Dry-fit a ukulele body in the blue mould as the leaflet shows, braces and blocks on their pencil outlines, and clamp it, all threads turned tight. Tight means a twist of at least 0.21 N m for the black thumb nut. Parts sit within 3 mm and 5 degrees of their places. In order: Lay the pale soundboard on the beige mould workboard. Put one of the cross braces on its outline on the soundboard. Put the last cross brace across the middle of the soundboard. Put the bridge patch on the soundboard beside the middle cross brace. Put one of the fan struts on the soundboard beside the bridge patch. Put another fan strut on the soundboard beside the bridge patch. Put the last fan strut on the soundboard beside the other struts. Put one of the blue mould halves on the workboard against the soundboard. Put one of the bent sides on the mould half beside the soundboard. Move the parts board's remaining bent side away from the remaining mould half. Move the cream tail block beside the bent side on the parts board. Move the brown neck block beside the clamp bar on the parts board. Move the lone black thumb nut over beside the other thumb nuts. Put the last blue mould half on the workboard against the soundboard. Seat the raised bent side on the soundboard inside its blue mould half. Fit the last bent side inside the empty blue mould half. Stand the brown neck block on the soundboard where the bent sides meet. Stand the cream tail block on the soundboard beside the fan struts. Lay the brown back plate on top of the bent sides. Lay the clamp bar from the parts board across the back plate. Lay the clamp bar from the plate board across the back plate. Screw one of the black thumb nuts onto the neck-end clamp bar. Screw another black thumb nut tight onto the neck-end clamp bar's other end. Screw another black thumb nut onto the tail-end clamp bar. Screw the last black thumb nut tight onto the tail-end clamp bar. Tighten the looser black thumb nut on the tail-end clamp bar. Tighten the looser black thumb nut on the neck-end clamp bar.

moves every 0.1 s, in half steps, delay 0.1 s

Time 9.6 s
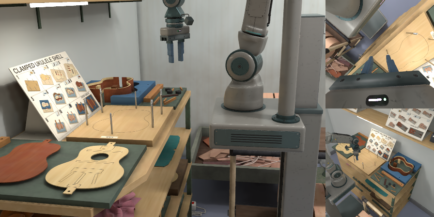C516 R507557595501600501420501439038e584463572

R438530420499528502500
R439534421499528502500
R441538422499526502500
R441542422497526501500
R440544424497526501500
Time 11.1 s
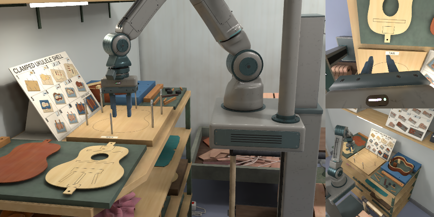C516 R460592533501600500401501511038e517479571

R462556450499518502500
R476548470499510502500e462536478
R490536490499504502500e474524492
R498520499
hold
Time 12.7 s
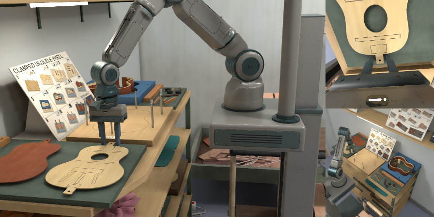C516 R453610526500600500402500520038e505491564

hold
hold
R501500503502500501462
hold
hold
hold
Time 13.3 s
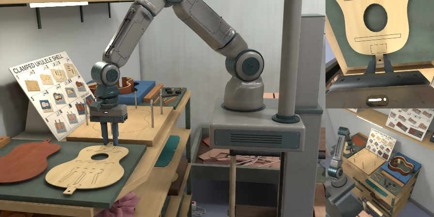C516 R453610526500600500402500520021e505491564

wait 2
R500478500
R500456504
R503436515
R504426530498500499500
R505424547
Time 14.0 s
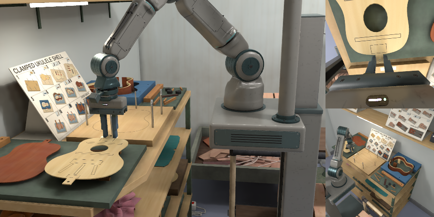C516 R454600529499600500402499520021e511484568

R507426564e545460547
R510430575e548460549
R510434582e551464543
R511442589e551468539
R510454594e547474534
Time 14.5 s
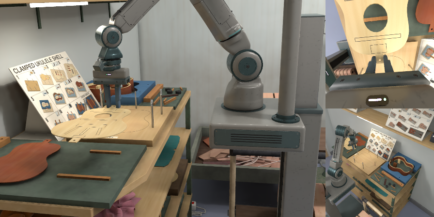C516 R456580548500600500402500519021e525474580

R512478599e537480533
R513498605e528488532
R512508606e520492533
R512512606
R512512606
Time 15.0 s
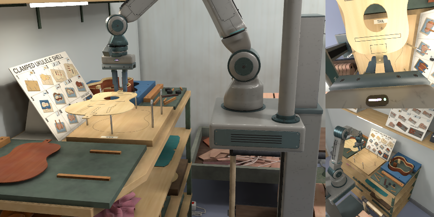C516 R460577576500600500402500519021e533470589

R512512606
R512512606
R512514606
R512514606
R513512605
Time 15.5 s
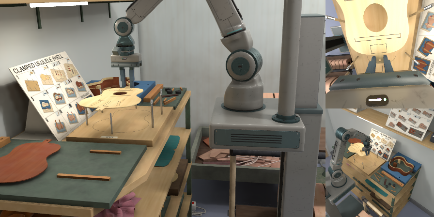C516 R464581605500600500402500519021e534471598

R512514595
R509516579e497512537
R507522552e494512531
R504528525
R500518507
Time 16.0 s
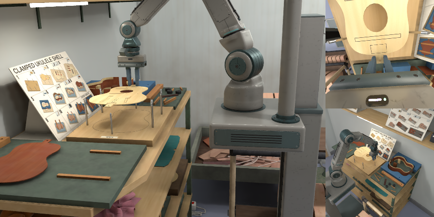C516 R467586626500600500402500520021e533474606

R500506500
hold
hold
R501508498
R504516498
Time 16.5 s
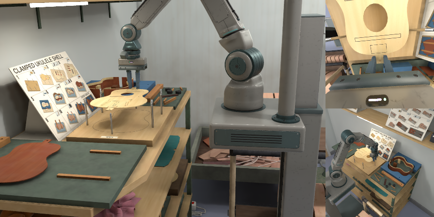C516 R467588626500600500402500520021e532474606

R504516500
R502512501
R500514500
R500518500
R500528500
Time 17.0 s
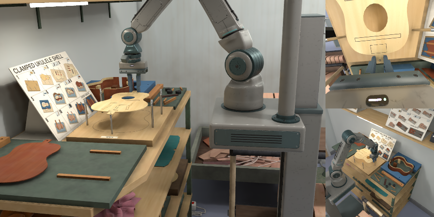C516 R467592626500600500402500520021e530475607

R500538500
R500544500
R498544499
R501544498
R500540500
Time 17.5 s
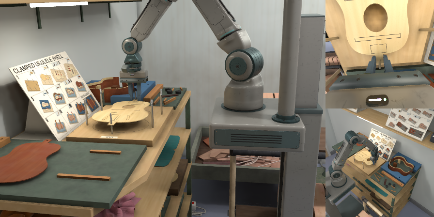C516 R467603626500600500402500520021e524480610

R500530500
R500520500
hold
R500502500
hold
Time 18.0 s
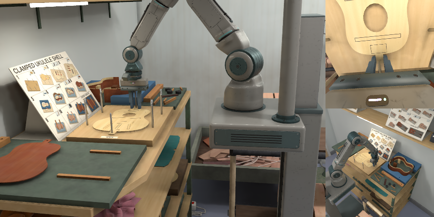C516 R467609626500600500402500520021e521482611

hold
R500500500500500500511
hold
hold
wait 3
R500478500
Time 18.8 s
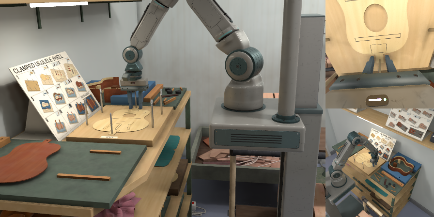C516 R467609626500600500402500520032e521482611

R500454500
R500432500e541470489
R502420504
R514422520
R526436536
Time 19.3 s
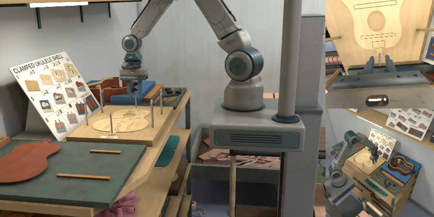C516 R467596627500600500402500520032e529477608

R539472557
R547506574500500500491
R552536578
R552554574
R548560569
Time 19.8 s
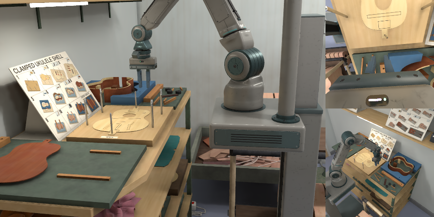C516 R480593644500600500402500519023e537475614

R544554565500500500500
R534540550e503520543
R523526532
R510512515
hold
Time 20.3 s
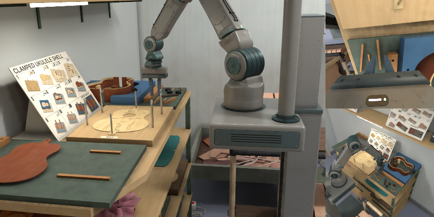C516 R489604658500600500402500520023e537480624

R500500500
hold
R500502500
R498516499
R498530499
R500532500
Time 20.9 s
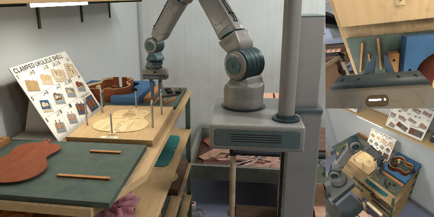C516 R489607658500600500402500519023e535481625

R503524499
R501512498
R500504500
hold
hold
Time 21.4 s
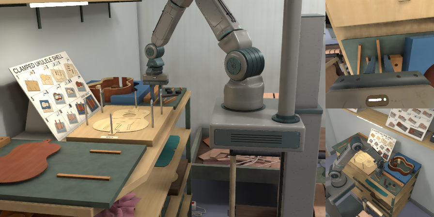C516 R489611658500600500402500519023e533483626

R500500500500500500477
hold
hold
hold
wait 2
R499480497500498500500
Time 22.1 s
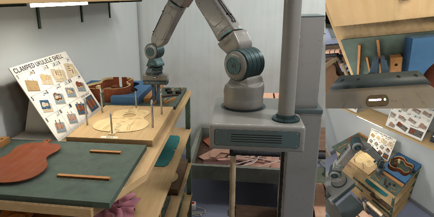C516 R489611658500600500402500520006e533483627

R496460491500492500500
R487446471500474500500
R476440454500456500500
R467440442500442500500
R463446432498434499500
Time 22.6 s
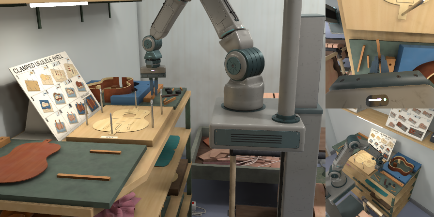C516 R485599650499600500400500495006e539476618

R462450430498430499500
R462450430500430500500e516484477
R462448430500432500500
R464454431500434500500
R465476436498438499500
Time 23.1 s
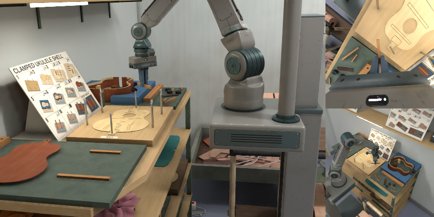C516 R475584631500600500424500435006e542472611

R470502441498442499500
R469534443499444502500
R470560444499446502500
R474574453500454500500
R482576467500466500500
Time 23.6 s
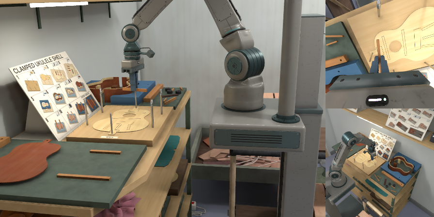C516 R467589616500600500465500407006e535475613

R490560481499482502500
R498540492499494502500e478520515
R501520498
hold
hold
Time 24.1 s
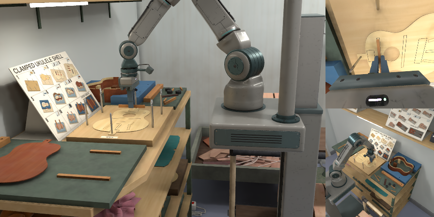C516 R464604612500600499481499402006e525482617

hold
R500510500
R500522500
R498524499
R498518499
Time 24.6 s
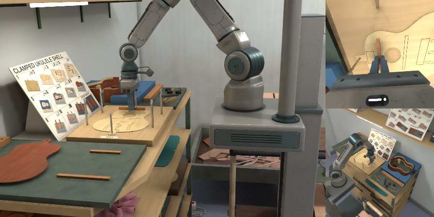C516 R464607611500600499480499402006e523484617

R500510500
hold
hold
hold
R500500500500500500511
hold
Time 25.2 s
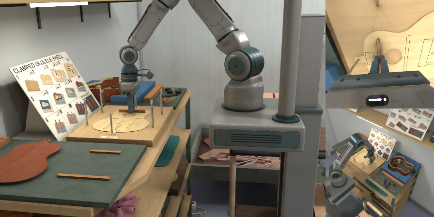C516 R464608611500600499480499402007e522484618

hold
hold
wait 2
R503482502500498500500
R510464506500494500500
R532464516500480500500
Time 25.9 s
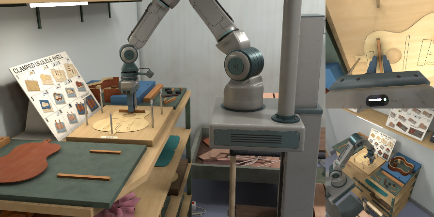C516 R465605612500600499482499402017e525482617

R555476529500466500500
R575484541500456500500
R588488548500448500506
R592490553500444500500
R589494558500444500500e577486524
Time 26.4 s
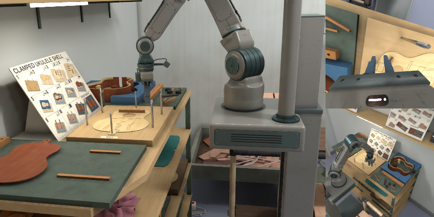C516 R485600623500600500525500403023e544475621

R575500569501444498500e568498535
R560506583501442498500
R548514593498442499500
R539518596500446500500
R534518593500448500500
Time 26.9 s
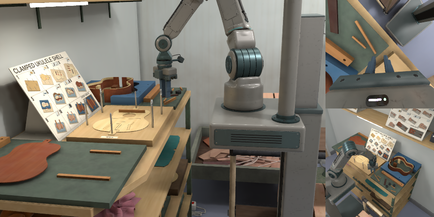C516 R502602646500600499571500429023e560479633

R530514584501452498500
R523512564503464499500
R514508543502476501500
R507504520
hold
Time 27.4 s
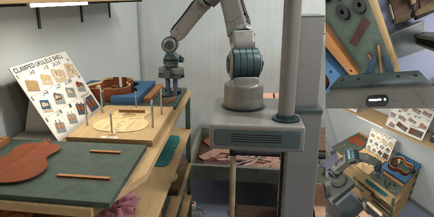C516 R507605661500600500588500453023e567484642

hold
hold
R500514500
R501528498
R499528497500498500500
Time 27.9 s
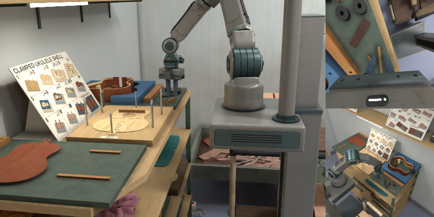C516 R508607661500600500588500453023e566485643

R498520499
R500512500
hold
hold
hold
R500500500500500500477
